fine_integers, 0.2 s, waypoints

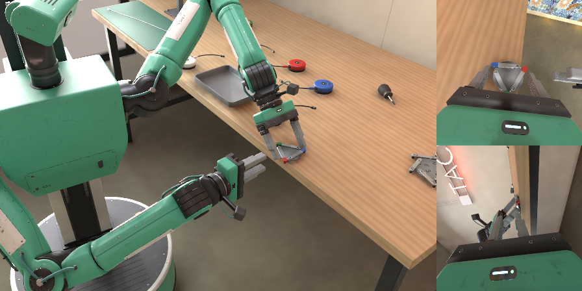R 408 422 34, -18 98 1, 0 1 -100, 28. L 378 534 17, 66 9 -75, 13 -99 0, 84. Camera 1070 -41 703, -70 37 -61, 46 89 0
40850,42152,3356,-15587,-1475,1416,2771,37756,53375,1721,-28876,-1878,-10920,8410

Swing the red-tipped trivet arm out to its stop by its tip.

40944,42692,2832,-15600,-1398,1357,2771,37707,53423,2890,-28864,-1879,-10942,8410
